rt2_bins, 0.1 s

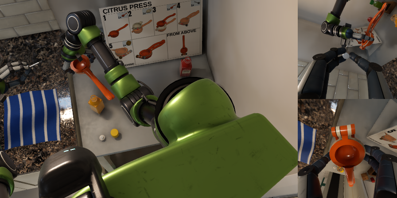R 602 -183 195, -4 -3 -100, 6 -100 3, 70, tips 0 -43 145, 12 45 146, -12 42 146. L 655 -9 296, -10 -99 0, -20 2 -98, 6, tips 0 12 145, 12 -12 145, -12 -9 146. Base. Camera 8 -57 1347, 26 -20 -94, -61 -79 0

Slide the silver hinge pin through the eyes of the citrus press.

0 125 140 141 128 126 123 144 128 128 128 128 128 128 128 128 128 128 128 128 128 128 128 255 128 128 128 128 128 128 128 128 128 128 128 128
